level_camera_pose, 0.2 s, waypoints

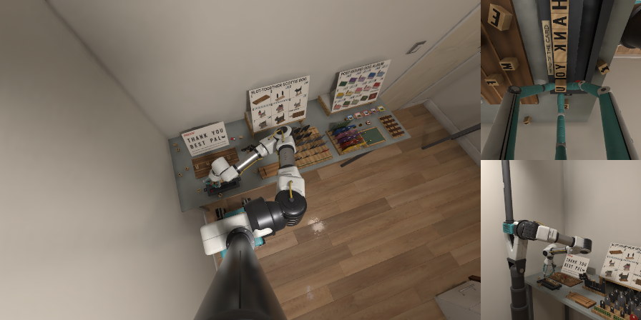R -203 1094 252, -33 94 -11, -18 -18 -97, 20, tips 0 -20 200, 16 9 199, -10 6 197. Base. Camera 1144, 0 93 36, 100 0 0
R449774313467594489482482403020t500500500i500500500m500500500 B500500500

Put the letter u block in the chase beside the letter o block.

R449776313467594489481482403005t500505499i495493498
